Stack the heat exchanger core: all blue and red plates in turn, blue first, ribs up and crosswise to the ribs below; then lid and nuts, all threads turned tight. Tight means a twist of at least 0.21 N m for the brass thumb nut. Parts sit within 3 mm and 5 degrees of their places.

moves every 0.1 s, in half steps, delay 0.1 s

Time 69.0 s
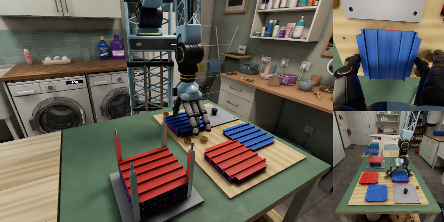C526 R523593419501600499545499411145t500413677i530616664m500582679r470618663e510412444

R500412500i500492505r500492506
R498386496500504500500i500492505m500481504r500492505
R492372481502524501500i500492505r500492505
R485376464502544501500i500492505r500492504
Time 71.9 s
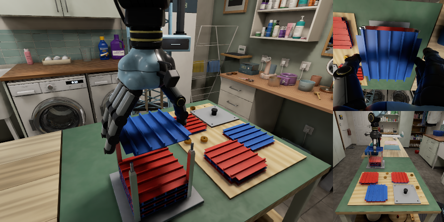C526 R492554337500600500411500455144t500414676i530598675m500582679r470595676e500423434

R498550499
R499558502
R500574500
R502584501
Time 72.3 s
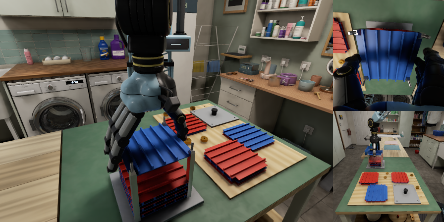C526 R492566336500600500411500455144t500414676i530598675m500582679r470595676e501430429

R500570500
R500546500
R500522500
hold
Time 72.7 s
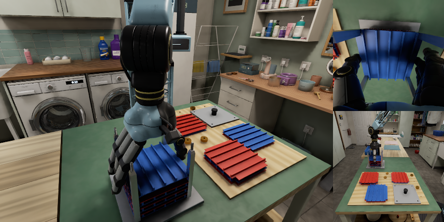C526 R492580335500600501411500455144t500414676i530598675m500582679r470595676e501439425

R499504502
hold
hold
hold
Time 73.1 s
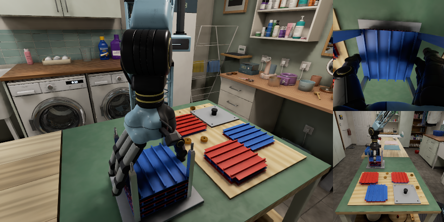C526 R492581336500600500411500455144t500414676i530598675m500582678r470595676e500439425

Rt500506502m500491502
R500500500t500499500m500500501
R500498500m500501500
R500492500
R499474502t500500501m500500501
R499448502t500499500m500501500
R500412500t500496500i500503498m500505500r500504498
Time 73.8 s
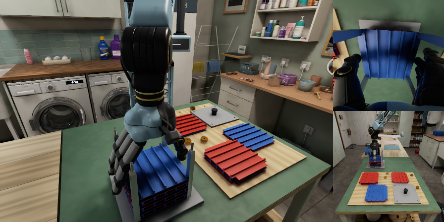C526 R492579336500600500411500455148t500412676i530598675m500584678r470595676e501438426

R503384500500498500500t500496500i500514491m500506500r500515492
R515372506500490500500t500497500i500516490r500517491
R536380515500478500500i500516489m500501500r500516490
R576416529502452501500t500499500i500513491r500514490
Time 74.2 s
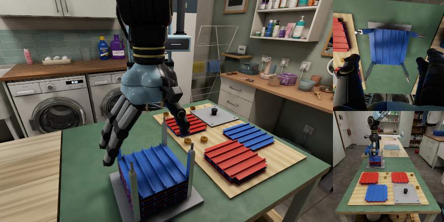C526 R493556336500600499412500453152t500408676i530609668m500591678r470607670e501424433

R608456543502426501500i500510492r500512491
R627488548502412501500i500506495r500509493
R627504551502408501500
R627520551503406500500i500505496
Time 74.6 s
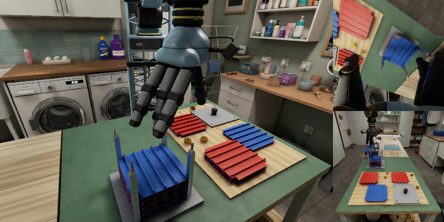C526 R514545344500600499445499416152t500407676i530621660m500590678r470622659e505413442

R623536550501406498500
R616556545501408498500i500502498
R604574541500414500500
R585594534498436499500
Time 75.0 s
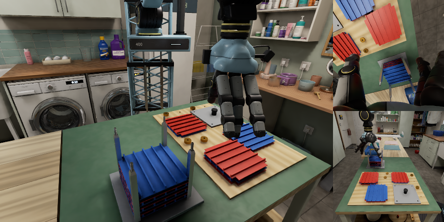C526 R541552355500600499514499401152t500407676i530625657m500590678r470624657e511414443

R565608527500462497500
R542608517501484498500
R523596510
R508570503498500499500
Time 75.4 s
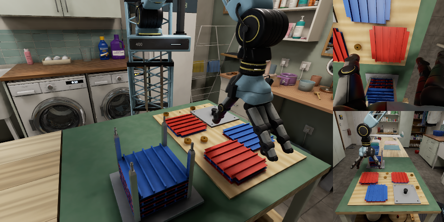C526 R556574360500600500546500411152t500407676i530624657m500590678r470624657e518427437

R500544500
R498522499
R499510502
hold
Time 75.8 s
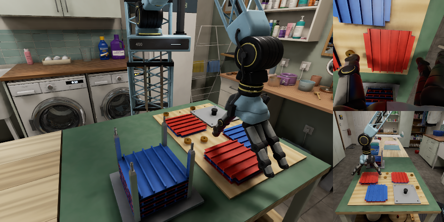C526 R557585361500600499547499412152t500407676i530624657m500590678r470624657e520434434

hold
hold
hold
R498512499
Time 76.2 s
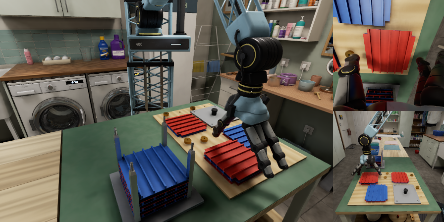C526 R557586361500600499546499411152t500407676i530624657m500590678r470624657e520434434

R498524499
R498532499
R500530500
R499526502
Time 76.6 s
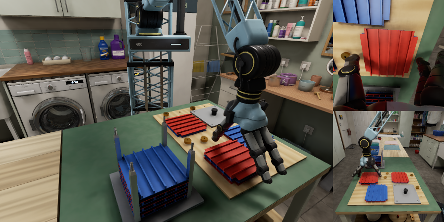C526 R557591361500600499546499411152t500407676i530624657m500590678r470624657e521437432

R499518502
R499510502
R500504500
hold
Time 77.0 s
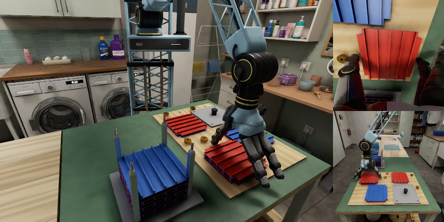C526 R557594361500600499546499411152t500407676i530624657m500590678r470624657e521440431

hold
Rt500502500m500499500
R500500500t500505500m500496500
hold
Rt500504499m500496499
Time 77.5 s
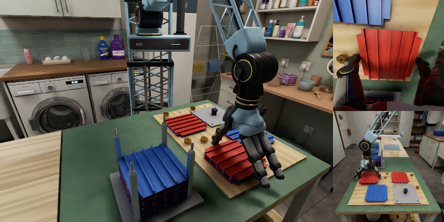C526 R557594361500600499546499411152t500411676i530624657m500587679r470624657e521440431

Rt500504499m500496499
R499498502t500504500m500496500
Rt500501501m500496502
R500498500t500506503i500495504m500488504r500495504
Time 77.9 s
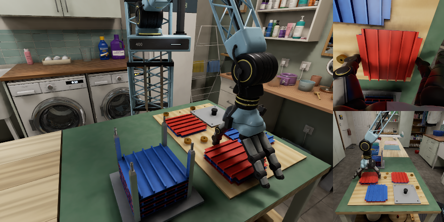C526 R557594361500600499546499411147t500414676i530624657m500584677r470624657e521440431

R500494500t500511504i500493506m500480505r500493506
R500488500t500513504i500492506m500481504r500492506
R500470500t500513504i500492506m500481504r500492506
R497450500t500513503i500492506r500492506
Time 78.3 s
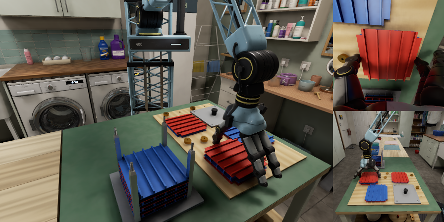C526 R557593361500600499546499411145t500414677i530617663m500582679r470617663e521439432

R490418497i500492505r500492505
R480394493i500492505r500492505
R465382484i500492505r500492505
R447386480i500492505r500492505
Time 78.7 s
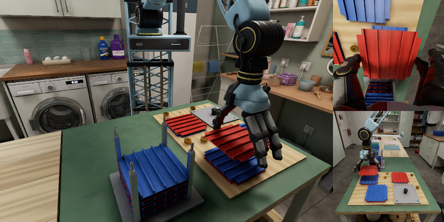C526 R555577360501600499546499411144t500414676i530608669m500582679r470608669e518428436

R426398472503502500500i500492505r500492505
R409412464
R395432456
R389448454502500501500
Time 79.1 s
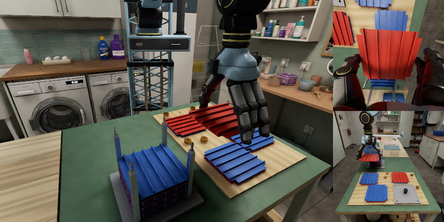C526 R537553353501600499546499411144t500414676i530599675m500582679r470599675e506415440

R382466454
R378478453
R378490453
R383500452
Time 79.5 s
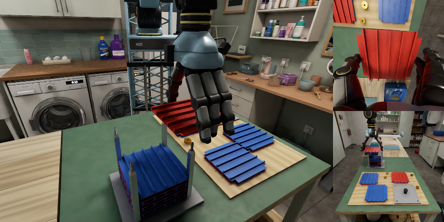C526 R511546343500600500546500411144t500414676i530598675m500582679r470598675e492413438

R398510459
R417518467
R449524481
R476526492
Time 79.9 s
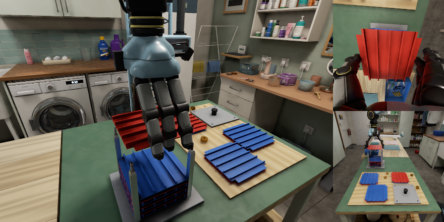C526 R491549335501600500546500411144t500414676i530598675m500582679r470598676e480419434

R494518498
R498506499
hold
R500500500
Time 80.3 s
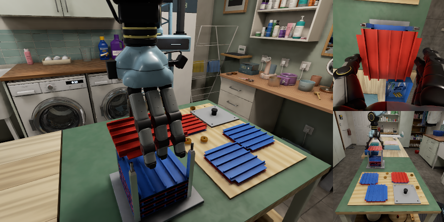C526 R489552334500600500546500411144t500414676i530598675m500582679r470598676e479421432

hold
hold
hold
R511510506
R520522510500502500500
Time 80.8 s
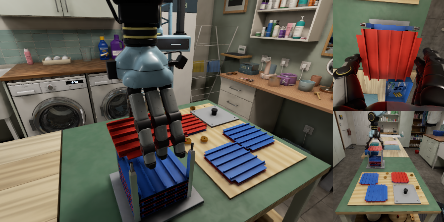C526 R489552334500600500546500411144t500414676i530598675m500582679r470598676e479421432

R517534508
R508540503
R502548501
R500552500
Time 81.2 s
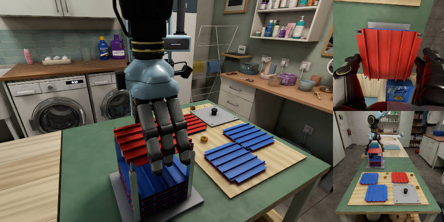C526 R492559335500600500545500411144t500414676i530598675m500582679r470598676e481424430

R500566500
R500574500
R500564500
R500540500
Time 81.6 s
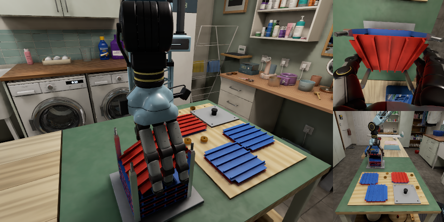C526 R492573336500600500545500411144t500414676i530598675m500582679r470598676e481432426

R500518500
R500508500
hold
hold
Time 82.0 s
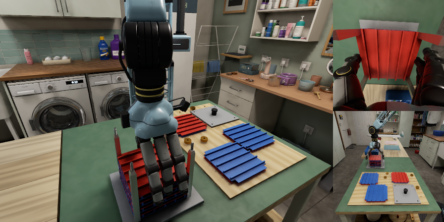C526 R492578336500600500545500411144t500414676i530598675m500582679r470598676e481436424

hold
Rt500507502m500491502
R500500500t500499500m500500501
Rm500501500
R499494502
R499476502t500500501m500501500
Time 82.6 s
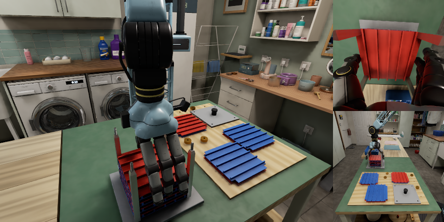C526 R492578335500600500545500411148t500412676i530598675m500584679r470598676e481436424

R500452500t500499500
R500418500t500496500i500503498m500504500r500503498
R503392502t500496500i500515491m500505500r500514491
R518384513t500497500i500516490r500516490
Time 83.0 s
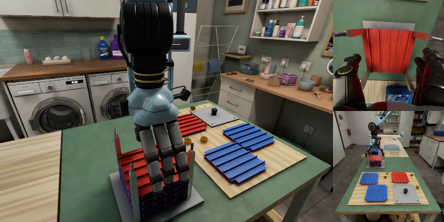C526 R492568335500600499545499411151t500411676i530598675m500586679r470598675e481429427

R541394528i500516489m500502500r500516489
R572424547t500499500i500513490r500513490
R597456563i500510492r500511492
R609482572i500507495
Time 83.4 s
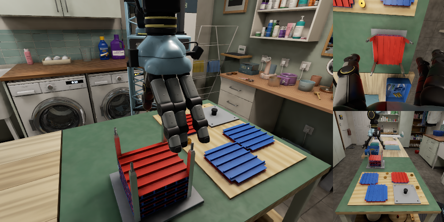C526 R498548340500600499545499411152t500408676i530615664m500590679r470615664e485414437

R610492573r500504497
R609498575i500501499
R609500575
R609504575i500502498
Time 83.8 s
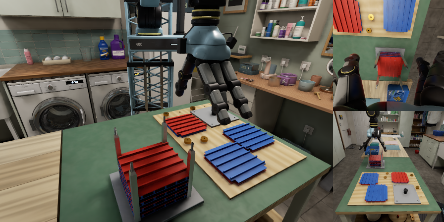C526 R522544355500600499545499411152t500407676i530624658m500590679r470625657e497405446

R610506573
R609512572
R607520571
R604534571
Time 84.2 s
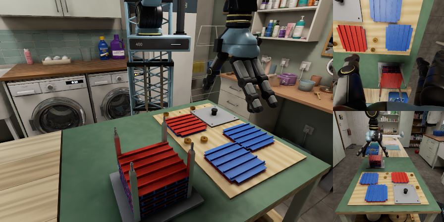C526 R548546373500600499545499411152t500407676i530623659m500590679r470625657e509402453

R601546569
R593562565
R584578558
R568594546
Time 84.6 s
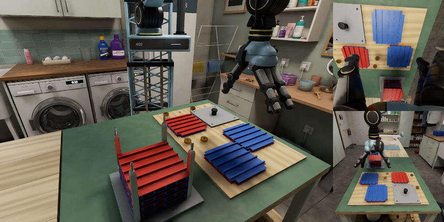C526 R571556388500600500545500411152t500407676i530623659m500590679r470625657e523406456

R552606534498500499500
R532602521
R516588512
R506564505
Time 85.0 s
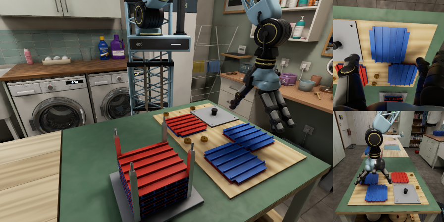C526 R583577396500600500545500411152t500407676i530623659m500590679r470625657e536418453

R502542501
R499520502
R499506502
hold
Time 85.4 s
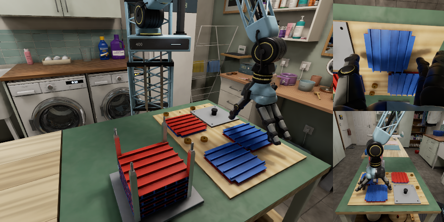C526 R584588397500600499545499411152t500407676i530623659m500590679r470625657e539425450

R500500500
hold
R498500499
hold
hold
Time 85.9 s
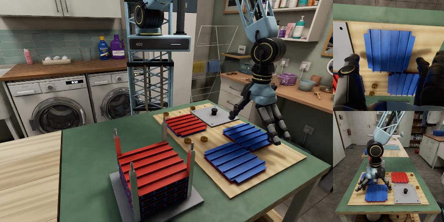C526 R584588396501600499545499411152t500407676i530623659m500590679r470625657e539425450

R500512500500498500500
R498526499
R498532499
R500530497
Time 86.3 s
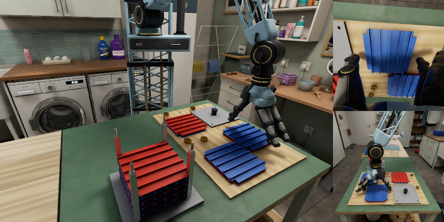C526 R583591396500600499546499411152t500407676i530623659m500590679r470625657e540427448

R500526500
R500520500
R500510500
hold
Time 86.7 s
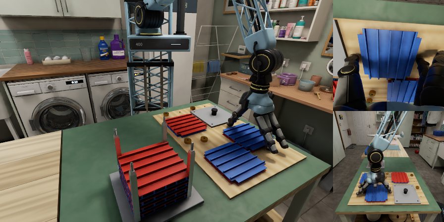C526 R584596396500600499546499411152t500407676i530623659m500590679r470625657e541432447

Rm500500499
hold
Rt500502500i500502498m500498500
Rt500505500m500495500
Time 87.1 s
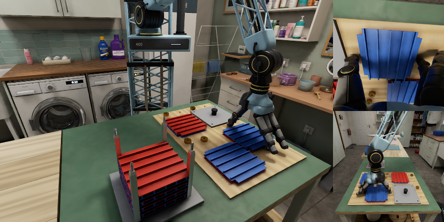C526 R583597396500600499546499411152t500407676i530623659m500590678r470625657e541432447

R500502500t500505500m500494500
Rt500505500m500495500
R500500500t500505500m500494500
Rt500505500m500494500
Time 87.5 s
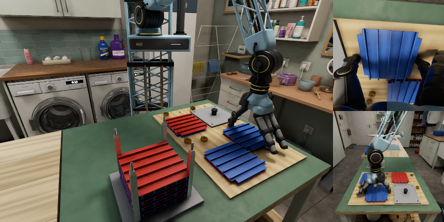C526 R584597396500600499546499411150t500411675i530622659m500585678r470625657e541432446

Rm500498500
Rt500505503i500501499m500492503r500499501
R498498499t500509504i500498502m500484505r500495504
R498494499t500513505i500494505m500477505r500491507
R500488500i500492507m500479504r500492506
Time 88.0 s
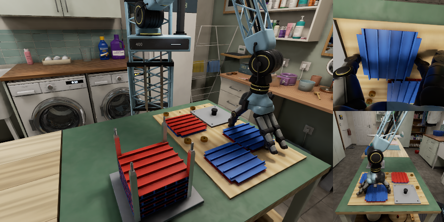C526 R583596396500600499546499411146t500413676i530621660m500582678r470623659e541432447

R500470500t500514503i500491506r500492506
R498446499500502500500t500514503i500493505r500492505
R489412494500512500500i500493505r500492505
R478388489500524500500i500492505r500492505
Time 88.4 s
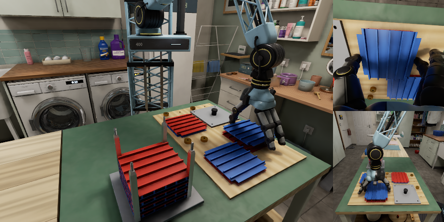C526 R583590396501600499545499411144t500414676i530611668m500581678r470612667e540427449

R462376477500540500500i500496503r500492505
R445380466502554501500i500499500r500492505
R428396453502564501500i500499500r500491504
R409412444502566501500i500502499r500493503
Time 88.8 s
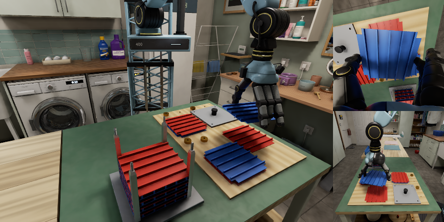C526 R577568393501600498524498403144t500414676i530606672m500581678r470604672e532410457

R397432437503566500500
R391448433502566501500r500498501
R387464427502566501500
R387476427502566501500
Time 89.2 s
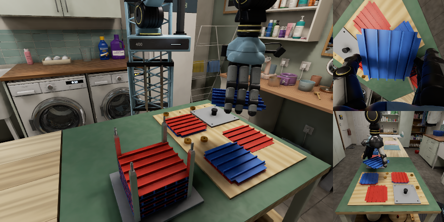C526 R554549378500600499468500405144t500414676i530605672m500581678r470596675e523403459

R381488428502566501500
R380494427500564500500
R383498427499558502500e476526465
R383500427499550502500e474532461
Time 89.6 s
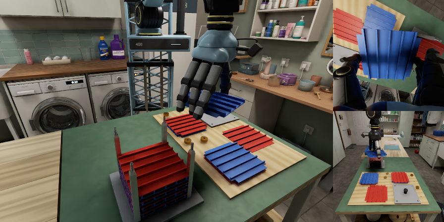C526 R529546363501600500426501432144t500414676i530606672m500581678r470595676e516406453

R384502428500534500500
R386504429500516500500
R397512437497506500500
R417518450
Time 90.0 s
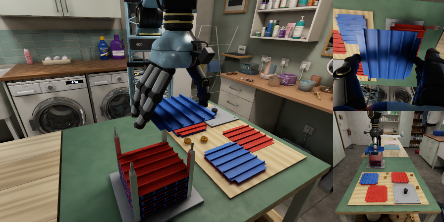C526 R504546347500600501411501454144t500414676i530606671m500581678r470595676e508413443

R447522467
R472526484
R491518496
R498506499
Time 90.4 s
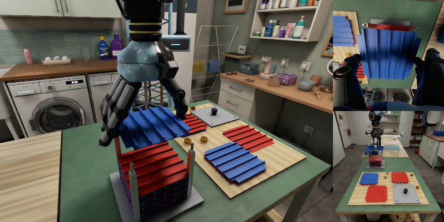C526 R491551339500600500411500455144t500414676i530606671m500581678r470595676e501420436

R500498500500500500500
R500500500
hold
hold
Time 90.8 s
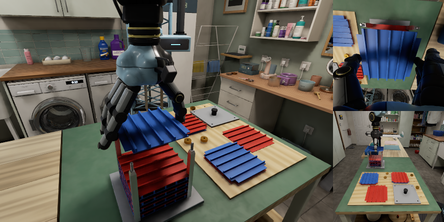C526 R490552339500600500411500455144t500414676i530606671m500581678r470595676e501420435

hold
hold
R503508490500498500500
R507518480
R508530483
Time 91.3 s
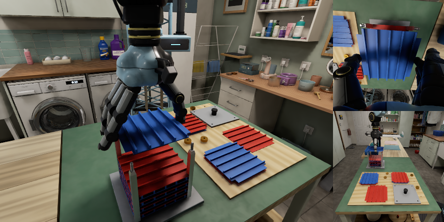C526 R491553338500600500411500454144t500414676i530606671m500581678r470595676e501421435

R503538492
R498542499
R499548502
R500558500
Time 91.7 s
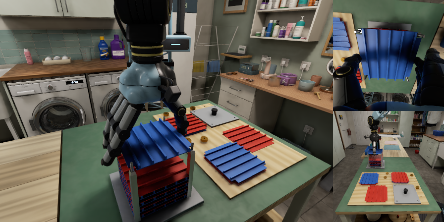C526 R492559336500600500411500454144t500414676i530606671m500581678r470595676e501427431

R500564500
R499554502
R502538501
R505518504m500481503
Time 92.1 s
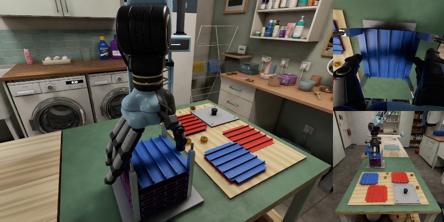C526 R491573335500600500411500454137t500418677i530606671m500578679r470595676e501435427

R503516502
R506516502
hold
hold
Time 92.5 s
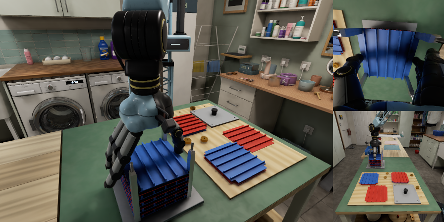C526 R491574335502600501411502454137t500418677i530606671m500578679r470595676e499435426

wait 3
Rt500508503i500504497m500484503r500503499
Rt500500502i500510493m500495503r500513493
R505510504t500492500i500517487m500508500r500522487
R505506504t500490499m500511499r500521487
